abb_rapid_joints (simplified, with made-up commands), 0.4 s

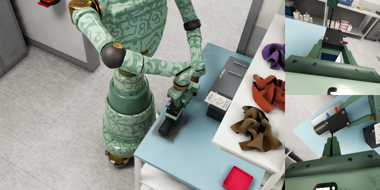R joints 98 11 -115 82 121 -79 82, 476 -37 187, 0 0 -100, -14 99 0, 3. L joints 10 25 -37 94 101 -35 116, 425 18 102, 41 -87 -26, -90 -43 0, 56. Torso joints 433. Base. Camera 1093 -662 1296, -52 36 -77, 56 83 1
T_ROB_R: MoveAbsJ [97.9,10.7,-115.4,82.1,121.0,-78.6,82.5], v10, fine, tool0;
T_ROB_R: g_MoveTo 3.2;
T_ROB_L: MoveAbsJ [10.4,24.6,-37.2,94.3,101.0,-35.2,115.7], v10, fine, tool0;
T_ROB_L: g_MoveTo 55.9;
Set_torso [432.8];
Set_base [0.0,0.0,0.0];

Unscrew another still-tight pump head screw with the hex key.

T_ROB_R: MoveAbsJ [93.0,12.7,-107.8,82.5,117.1,-85.5,33.9], v80, fine, tool0;
T_ROB_R: g_MoveTo 0.0;
T_ROB_L: MoveAbsJ [10.3,24.7,-37.2,94.8,100.1,-34.5,116.4], v10, fine, tool0;
T_ROB_L: g_MoveTo 45.7;
Set_torso [431.6];
Set_base [0.0,0.1,0.0];
